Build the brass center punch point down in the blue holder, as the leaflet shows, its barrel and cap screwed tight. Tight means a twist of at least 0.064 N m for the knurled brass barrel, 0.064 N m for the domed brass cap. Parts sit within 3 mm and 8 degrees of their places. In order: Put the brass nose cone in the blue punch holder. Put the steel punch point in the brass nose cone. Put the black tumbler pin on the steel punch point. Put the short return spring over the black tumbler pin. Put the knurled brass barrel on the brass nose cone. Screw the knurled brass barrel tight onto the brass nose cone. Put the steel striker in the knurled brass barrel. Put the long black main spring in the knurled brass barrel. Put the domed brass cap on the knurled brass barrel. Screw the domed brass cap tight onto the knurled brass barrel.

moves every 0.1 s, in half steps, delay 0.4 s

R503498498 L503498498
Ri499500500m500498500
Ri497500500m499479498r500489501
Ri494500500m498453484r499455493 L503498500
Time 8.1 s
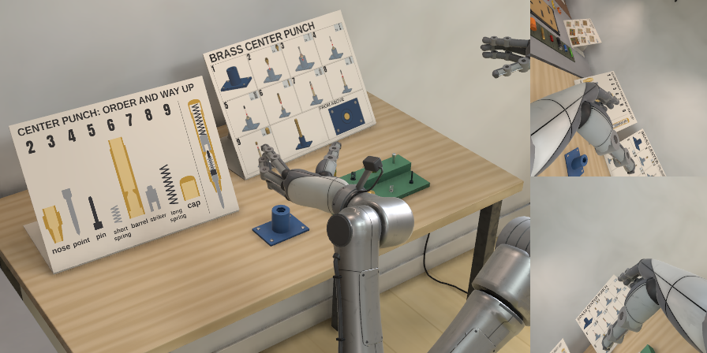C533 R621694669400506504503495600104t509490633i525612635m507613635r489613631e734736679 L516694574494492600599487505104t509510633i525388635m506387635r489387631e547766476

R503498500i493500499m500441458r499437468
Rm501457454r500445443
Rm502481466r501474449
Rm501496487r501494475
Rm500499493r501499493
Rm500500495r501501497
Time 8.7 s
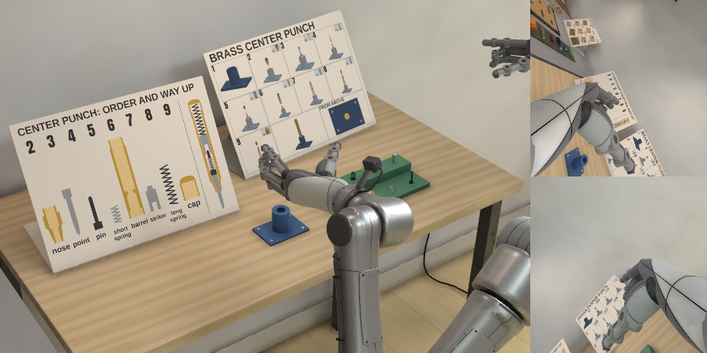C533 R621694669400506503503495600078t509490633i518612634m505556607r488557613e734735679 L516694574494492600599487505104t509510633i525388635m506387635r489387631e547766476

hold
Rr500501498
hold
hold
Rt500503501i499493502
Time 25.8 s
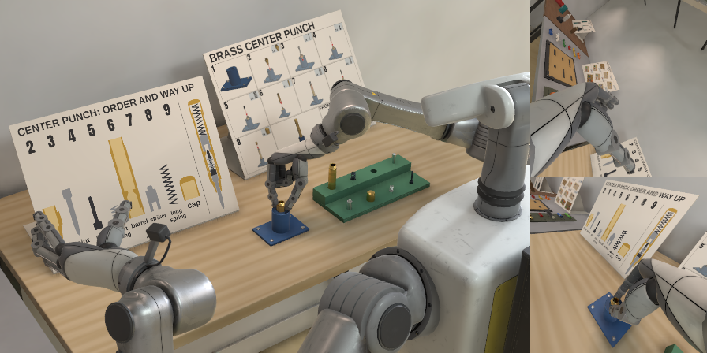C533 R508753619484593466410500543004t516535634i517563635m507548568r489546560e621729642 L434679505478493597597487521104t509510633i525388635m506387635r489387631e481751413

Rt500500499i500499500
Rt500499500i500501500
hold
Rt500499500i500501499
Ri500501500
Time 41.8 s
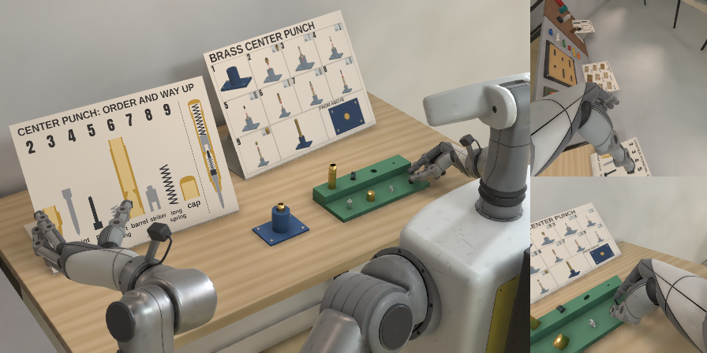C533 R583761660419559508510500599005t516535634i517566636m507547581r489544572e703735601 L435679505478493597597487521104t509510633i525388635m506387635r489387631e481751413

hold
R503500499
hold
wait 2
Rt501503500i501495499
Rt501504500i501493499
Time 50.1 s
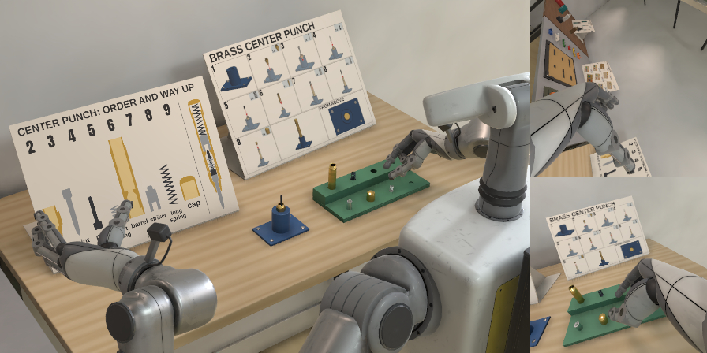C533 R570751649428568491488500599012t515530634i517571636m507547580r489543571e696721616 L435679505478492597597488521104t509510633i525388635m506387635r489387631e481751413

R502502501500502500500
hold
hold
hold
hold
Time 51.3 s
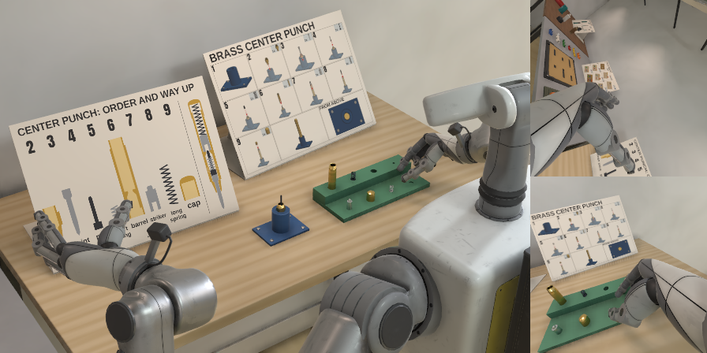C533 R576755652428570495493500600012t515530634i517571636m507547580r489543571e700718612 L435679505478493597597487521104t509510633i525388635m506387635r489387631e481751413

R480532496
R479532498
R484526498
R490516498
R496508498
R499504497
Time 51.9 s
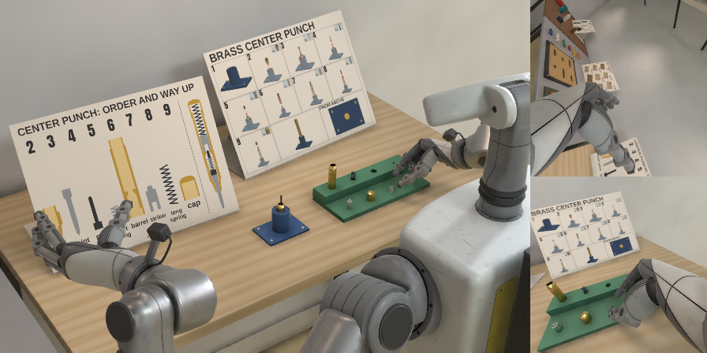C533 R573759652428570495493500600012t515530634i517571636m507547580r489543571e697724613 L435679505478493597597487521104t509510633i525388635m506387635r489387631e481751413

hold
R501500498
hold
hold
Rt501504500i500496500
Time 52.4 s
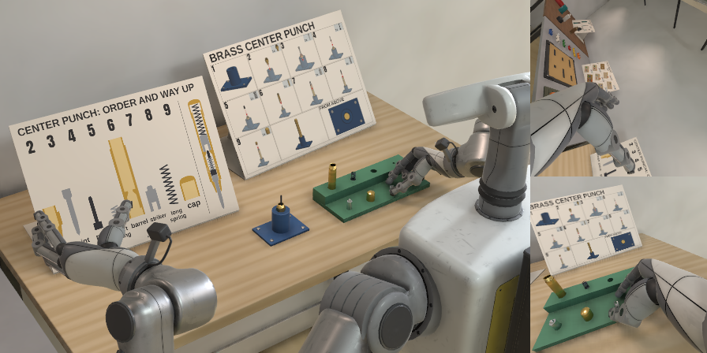C533 R571763652428570495493500600012t515530634i517571636m507547580r489543571e695730614 L435679505478493597597487521104t509510633i525388635m506387635r489387631e481751413

Rt501505500i500494500
Rt501505500i500494500
Rt501504500i501494500
Rt501504500i501494500
Rt501504500i501494500
Rt501504500i501493499
Rt499500500i500496500
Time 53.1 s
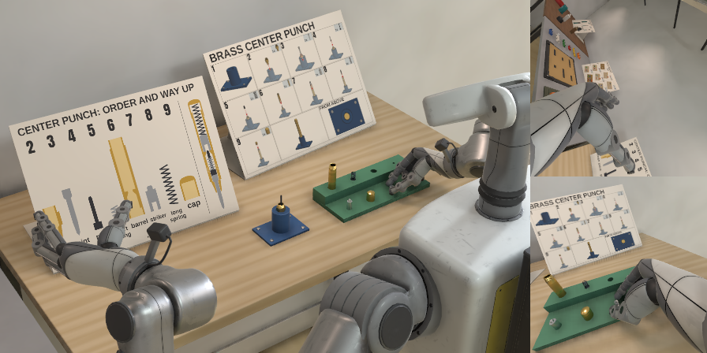C533 R571763652428570495493500600005t516535634i517565636m507547580r489543571e695730614 L435679505478493597597487521104t509510633i525388635m506387635r489387631e481751413

Rt500501500i500498499m500500499r500500499
Rt500501499i500498499
Rm500500498r500500498
R501500498500498500500i500500499
R499490497
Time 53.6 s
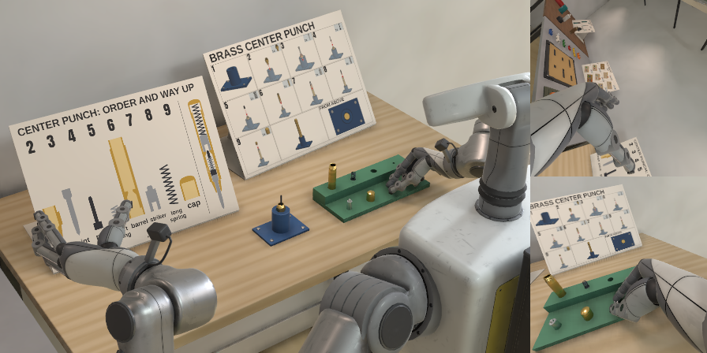C533 R571763652428570495493500600000t516538635i517559637m507547580r489543571e695730614 L435679505478493597597487521104t509510633i525388635m506387635r489387631e481751413

R497472497500498500500
R481454488500494500500
R457444478500488500500
R436444467500482500500
R422452459500478500500
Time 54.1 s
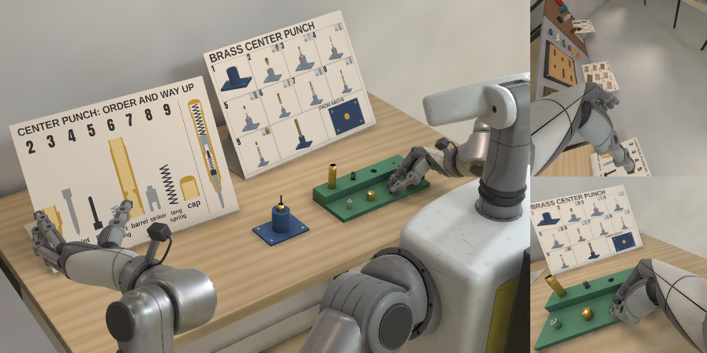C533 R570762652428570494492500600000t516536634i518556636m507547578r489543569e695729614 L435679505478493597597487521104t509510633i525388635m506387635r489387631e481751413

R416460456500474500500
R414464456499472502500
R413468455499472502500
R411472454500472500500
R411476454500472500500
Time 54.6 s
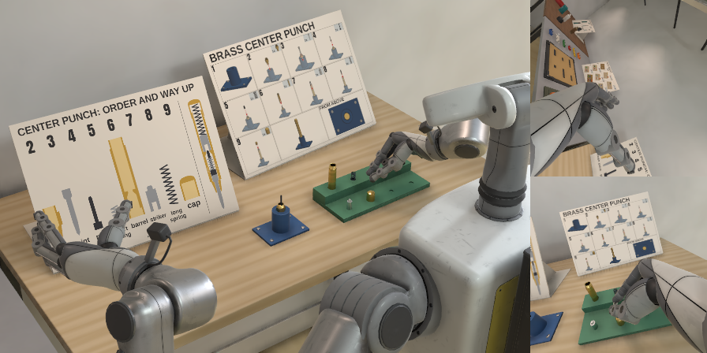C533 R556750644430570485478500598000t516535635i518556636m507547578r489543569e685728623 L435679505478493597597487521104t509510633i525388635m506387635r489387631e481751413

R411480454499474502500e401522530
R411482454499474502500e397520524
R411484454500476500500e398516521
R418488457500480500500
R433494463499486502500
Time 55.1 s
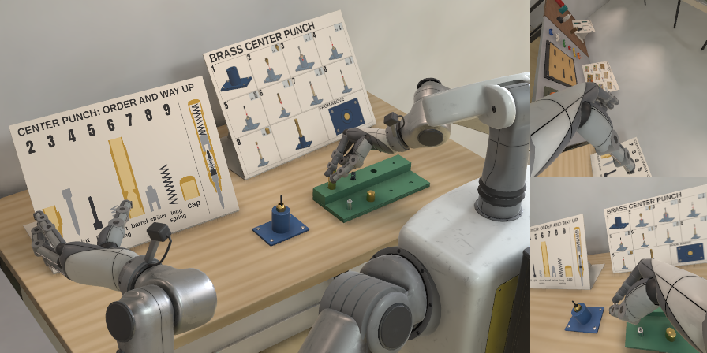C533 R532743632436570468455500589000t516535635i518556636m507547578r489543569e662732635 L435679505478493597597487521104t509510633i525388635m506387635r489387631e481751413

R452496474499490502500
R472498484
R487500490501498503500
R495502496
hold
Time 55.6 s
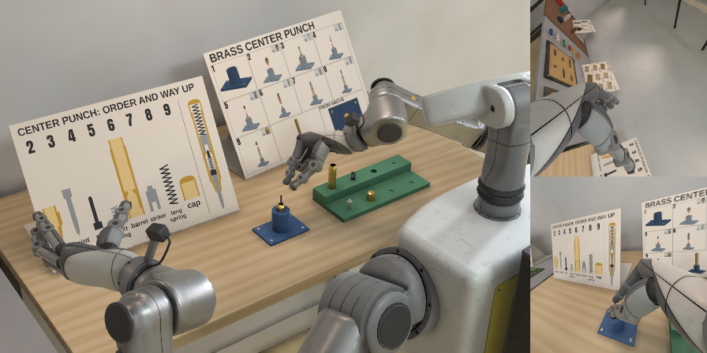C533 R511740621443570456439501580000t516535635i518556636m507547578r489543569e637735640 L434680505478493597597487521104t509510633i525388635m506387635r489387631e481751413

R502500501500500500500
R503500499
hold
hold
hold
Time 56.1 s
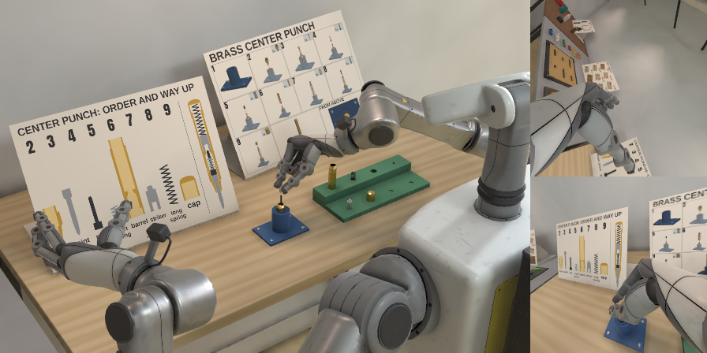C533 R508741619444569455438500578000t516535635i518556636m507547578r489543569e632736640 L435679505478493597597487521104t509510633i525388635m506387635r489387631e481751413

R502498501
R502500501
R501506503
R500514504
R501518503
R502520501
R503520499
R503520499
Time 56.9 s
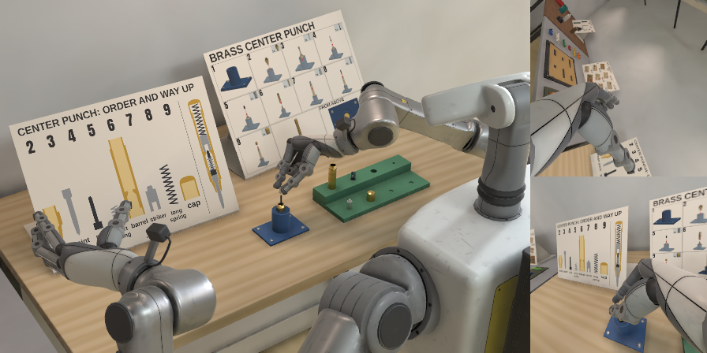C533 R508741619444570455438500578000t516535635i518556636m507547578r489543569e632736640 L434679505478492597597487521104t509510633i525388635m506387635r489387631e481751413

R503518499
R503516499
R503510499
hold
hold
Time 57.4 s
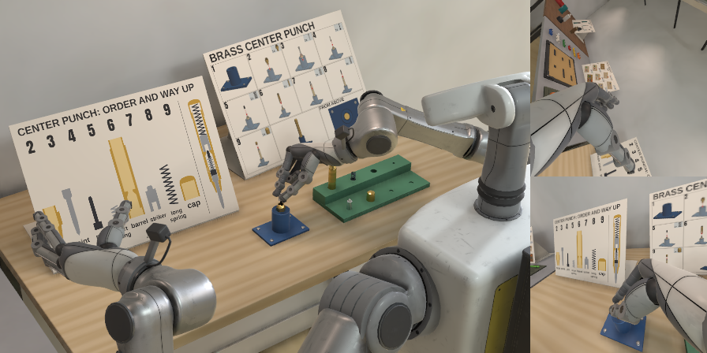C533 R508747619444570455438500578000t516535635i518556636m507547578r489543569e633739639 L434679505478493597597487521104t509510633i525388635m506387635r489387631e481751413

hold
hold
hold
R504496502
hold
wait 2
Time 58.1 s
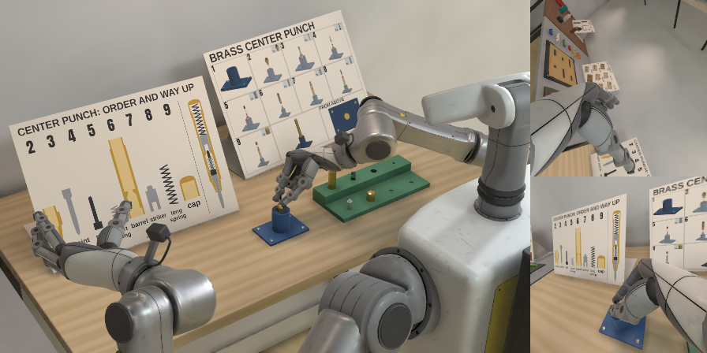C533 R508749619444570455438500578000t516535635i518556636m507547578r489543569e634741638 L434679505478493597597487521104t509510633i525388635m506387635r489387631e481751413

Rt501502500
R503498499500498500500t500501500i500501500
Rt500499500
R504500500500500500500
Rt500500499i499503501
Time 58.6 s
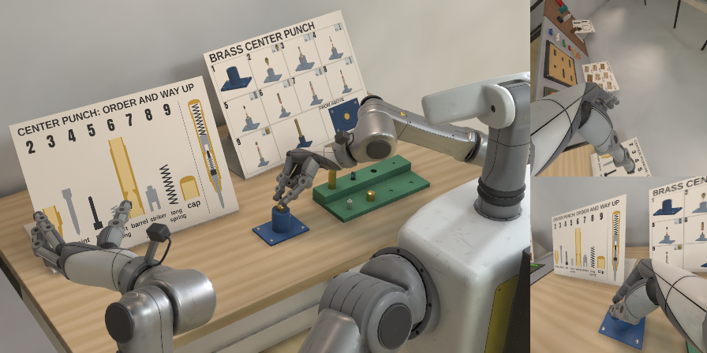C533 R508749620444570455438500578000t516535635i518556636m507547578r489543569e634740638 L434679505478492597597487521104t509510633i525388635m506387635r489387631e481751413

R503498499t500500499i499504501
Rt500496499i499509501
R502496501t499493500i498513501m500500501r500500501
R508486506t499492500i498517501
R516472509t499496500i498515500m500500502r500500502
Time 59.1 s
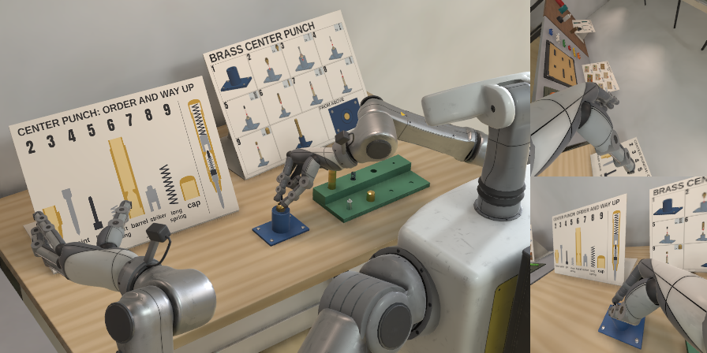C533 R508749620444570455438500578002t516533635i518555635m507547578r489543569e634740638 L434679505478493597597487521104t509510633i525388635m506387635r489387631e481751413

R521464513t500499500r500500501
R521464513t500502500i500501498
R514476508
R506488502t500503500
Rt500503500
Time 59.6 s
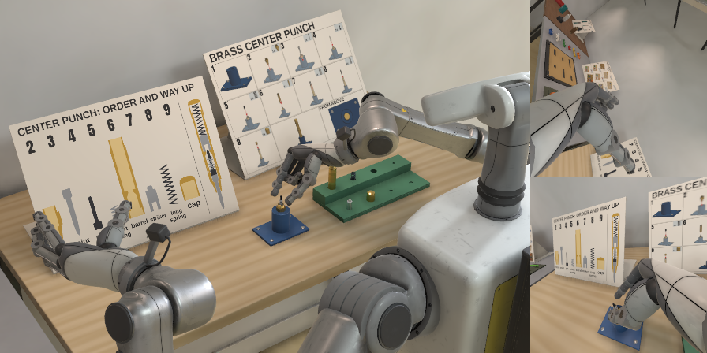C533 R509746620444570455438500578016t514526634i516570637m507547579r489543571e635739639 L434679505478493597597487521104t509510633i525388635m506387635r489387631e481751413

Rt500503500
hold
Rt499497501i500507502m499500504
Rt497484503i502520503m499505524
Rt495470501i505531501m498528546
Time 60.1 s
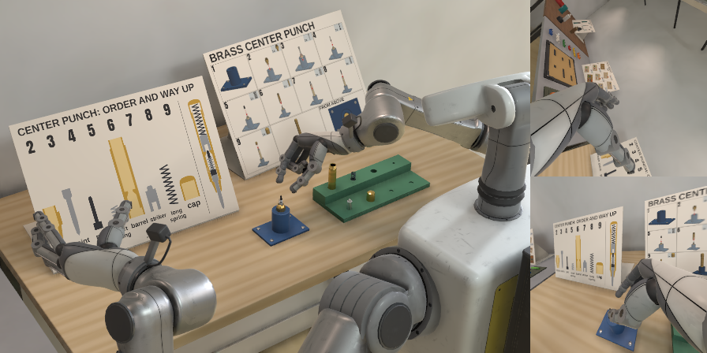C533 R511742622444570455438500578014t515529634i516570635m507547580r489543571e637735640 L434679505478493597597487521104t509510633i525388635m506387635r489387631e481751413

Rt495466498i505533498m498553548
Rt496474496i506523497m499552530
Ri505511497m503540509
Ri504503499m502520500
Rt500499500
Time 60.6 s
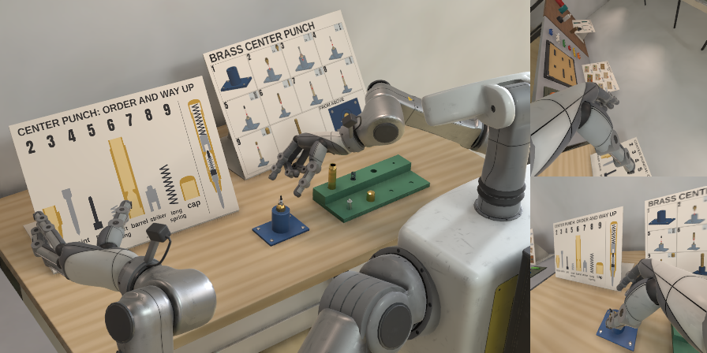C533 R511742622444570455438500578052t512509637i519595638m504560617r489543571e637735640 L434679505478493597597487521104t509510633i525388635m506387635r489387631e481751413

R504498500t501503501i501496501m501497500
R512490507504498495500t501507501i500492501m501491501
R519480517508496490500t502510500i500490500m500488500
R526476526516492483500t502510500i500490500m500488500
R534480532520488478500t502509500i500490500m500489500
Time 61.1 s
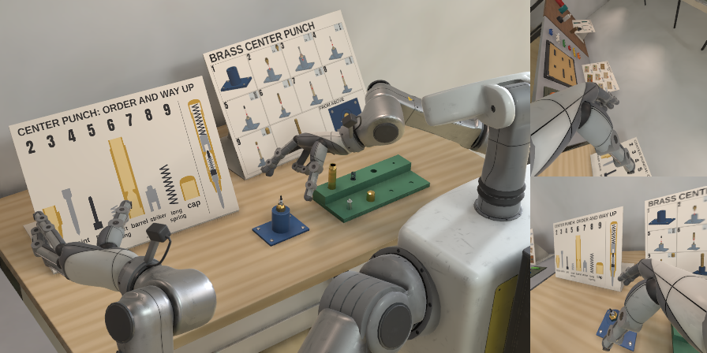C533 R511742622444570455438500578104t509490633i526612635m506612635r489543571e637735640 L434679505478493597597487521104t509510633i525388635m506387635r489387631e481751413

R536484534522486474500t502509500i500489500m500489500
R534488532523486475500t502511500i500489500m500489500e497452512
R533488531525486476500t502510500i500489500m500489500e498458510
R532492528525486476500t502511500i500489500m500489500
R531494530525486476500t502510500i500489500m500489500
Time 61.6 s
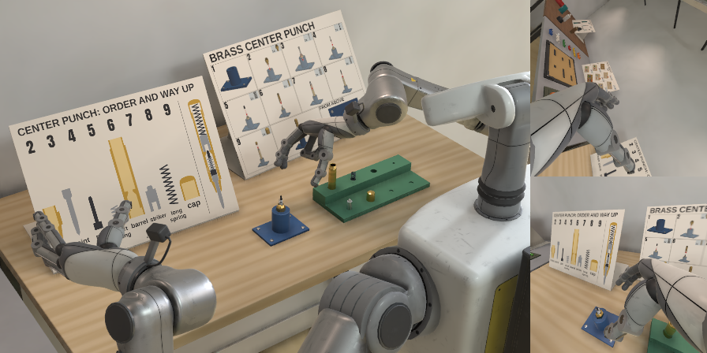C533 R518738628457581461433500574075t511504634i526596636m507595635r489543571e638726643 L434679505478492597597487521104t509510633i525388635m506387635r489387631e481751413

R533496531527486477500t502510500i500489500m500489500
R533498529527486477500t501509500i500494500m500495500
R534498532528488479500t501508501i500495500m500496500
R533502529525490482500t500506499i500495499m500496499r500500499
R530502526520490484500t500499500i500498500m500498500r500500501
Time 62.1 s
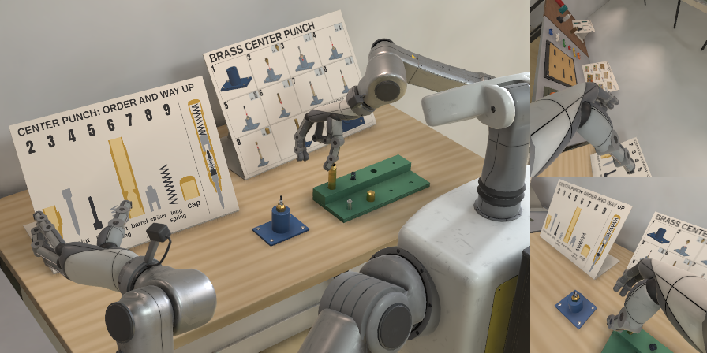C533 R526737637480595477424500565042t514520634i526579636m507577635r489543571e639715645 L435679505478492597597487521104t509510633i525388635m506387635r489387631e481751413

R525504519514494488500t500501500
R516502513509496495500t500505499i500498499m500498499r500500501
R508502506505498498500t501516496i499493498m500493497r500500497
R506500502t500501500i500501500m500501500r500500499
R504500502i500503501
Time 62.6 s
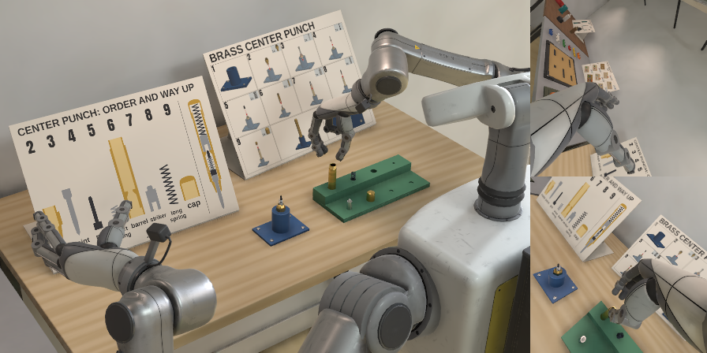C533 R535738646498600497417500557027t515528634i526571635m507571635r489543571e641707646 L435679505478492597597487521104t509510633i525388635m506387635r489387631e481751413

hold
Rr500500501
hold
hold
R503514499
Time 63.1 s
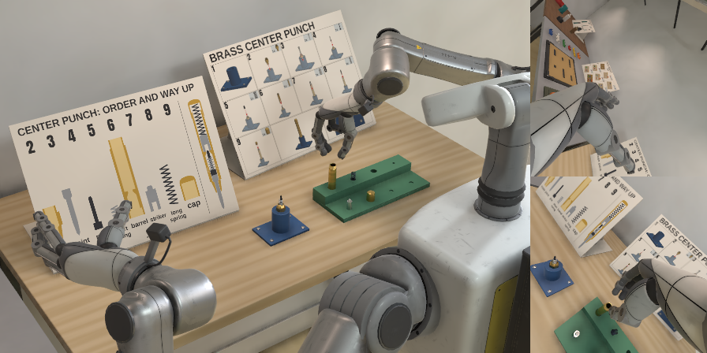C533 R537738647500600500417500556023t515532634i525571635m507571635r489543571e642706646 L435679505478493597597487521104t509510633i525388635m506387635r489387631e481751413

R503528499
R503538497
R503538499
R503532499
R503520499
R503510499
R503504499
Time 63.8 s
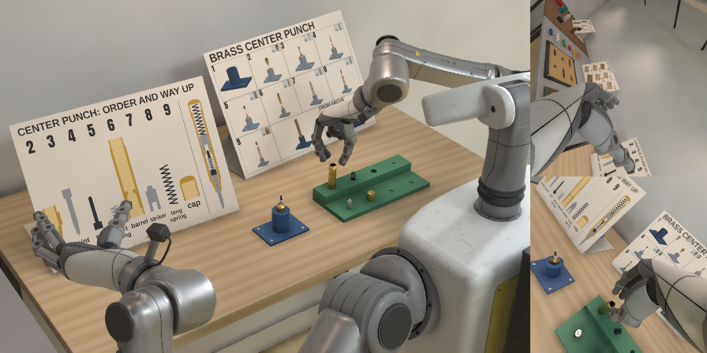C533 R537743647500600500417500556025t515530634i525571635m507572635r489543571e643708645 L435679505478493597597487521104t509510633i525388635m506387635r489387631e481751413

R501502498
hold
hold
hold
Rt501503500i500497500m500497500
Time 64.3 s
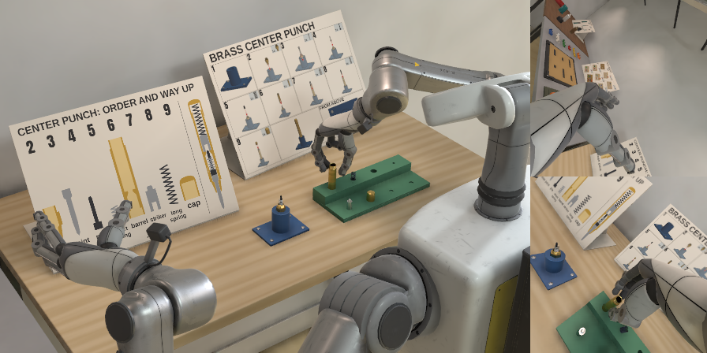C533 R537749647500600500417500556025t515530634i525571635m507572635r489543571e643711645 L435679505478493597597487521104t509510633i525388635m506387635r489387631e481751413

Rt501505500i500495500m500495500
hold
Rt501504500i500495500m500495500
Rt500503500i500495500m500495500
Rt500503500
Rt500504499i500498499m500498499
Rt501516494i499494497m500494496r500500497
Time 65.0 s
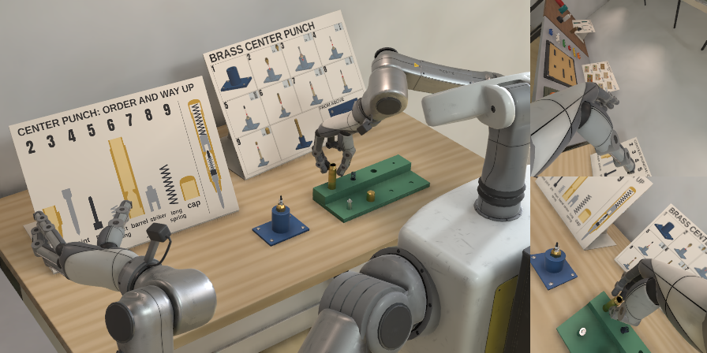C533 R536749647500600500417500556017t516534634i525567635m507567635r489543571e643711645 L435679505478493597597487521104t509510633i525388635m506387635r489387631e481751413

Rt503525490i498489496m499490495
R502498501500498500500t502521491r500500497
R503490499t502521491i498488495m499489495r500500497
R503474499t501520492i497487495r500500497
R502458496503500499500t501519493r500500497
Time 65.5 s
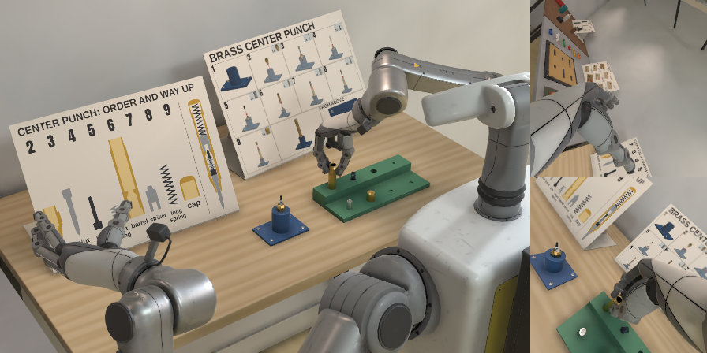C533 R536749647500600500417500556009t516538634i526563635m507563635r489543571e643711645 L435679505478493597597487521104t509510633i525388635m506387635r489387631e481751413

R498446495503498499500t501519493i498488496m500491496r500501497
R482442480503490497500t501518493i498489496r500501497
R465442459507478494500t501517493m500492496r500501497
R450448442511470494500t500516495i498491497m500493497r500501497
R446456436513468495500t500515495e424486505
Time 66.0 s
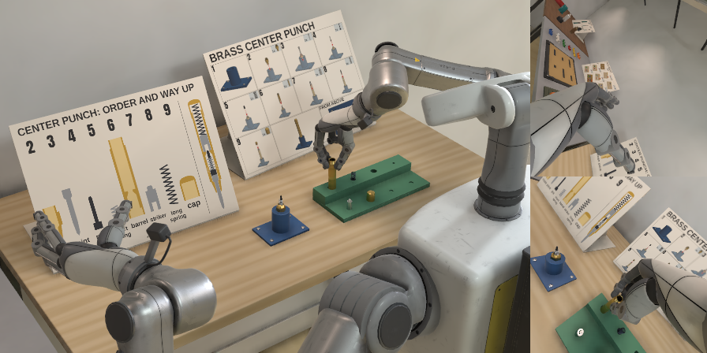C533 R536745647500600500416500555007t517540633i525563635m506562634r489543566e643709645 L435679505478493597597487521104t509510633i525388635m506387635r489387631e481751413

R447464435512468496500t500515495r500501499e426486502
R449468435512466496500t500514495i498491497m500494497r500502499e430484501
R451470436514466497500t500513495i498492497e432482498
R452474434513468499500t500513496
R454476438511472500500t499513496
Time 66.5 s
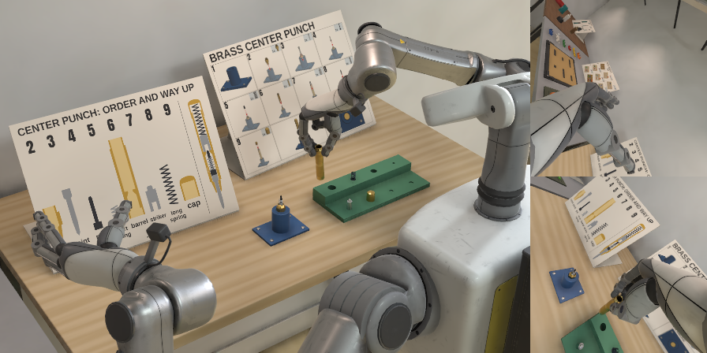C533 R527731637504600508408500538007t517539633i526563635m506562634r489545561e629702647 L434679505478493597597487521104t509510633i525388635m506387635r489387631e481751413

R460484444509476499500t500514495
R469488459506484500500t500515495
R481492473504490502500t499514495
R491496485502494501500t499514495
R499498493t499514495
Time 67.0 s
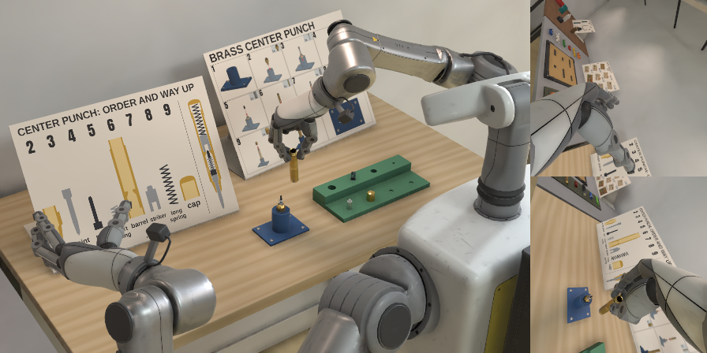C533 R513725621502598521401500510008t517539634i525563635m506562634r489547560e611697646 L434680505478492597597487521104t509510633i525388635m506387635r489387631e481751413

R501500498t499514495
R501500498t499514495
Rt499514495m500495498
Rt499514495
Rt499514495
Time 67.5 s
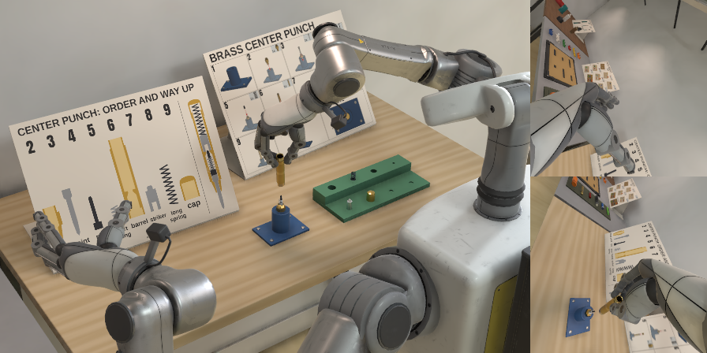C533 R508723614501597524400500501008t517539633i525563635m506562634r489547560e604696645 L435679505478493597597487521104t509510633i525388635m506387635r489387631e481751413

Rt499514495
Rt499514495
R505504498499500502500t498514495
R510518498498498506500t498513495
R510530498496498505500t498513495
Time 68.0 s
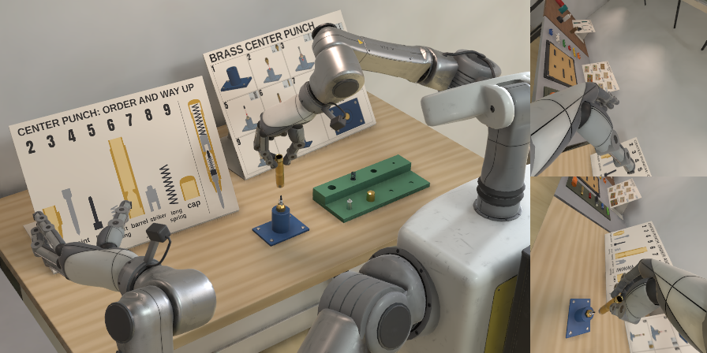C533 R507723614500597524400500501008t517539633i525563635m507563635r489547560e604696645 L434679505478493597597487521104t509510633i525388635m506387635r489387631e481751413

R506532500t498513495
R504528500t498515495m500494497
R503522499t498516494i499491496m500493497
R503516499t498516494
R504510500t498516494
R504506500t498517494i498491497
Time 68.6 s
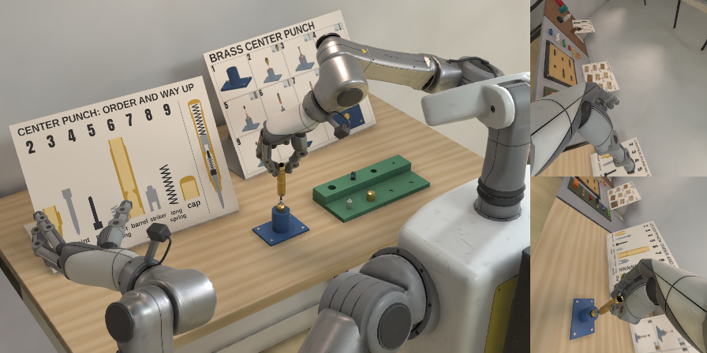C533 R508729614498597522400498500008t517539633i525563635m507563635r489547560e607700645 L435679505478493597597487521104t509510633i525388635m506387635r489387631e481751413

R504502502t498518494m499492497
Rt499518493m499492496
R503498503t498517493i497490496
R502498505t498516494
R503498508t498515495m500493497
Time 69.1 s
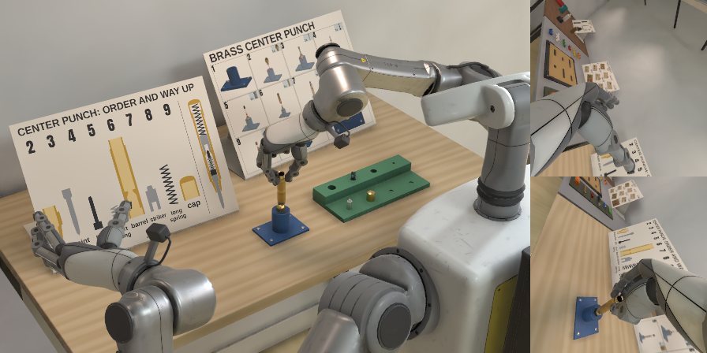C533 R508733614498597522400498500007t517539633i526563634m507563635r489547560e608703645 L434679505478493597597487521104t509510633i525388635m506387635r489387631e481751413

R503498508493500501500t498516494
R502498510484500502500t498517494
R502498510482500501500t498517494i499490497
R503498503487500499500t498516494
R503498493496500500500t497516494
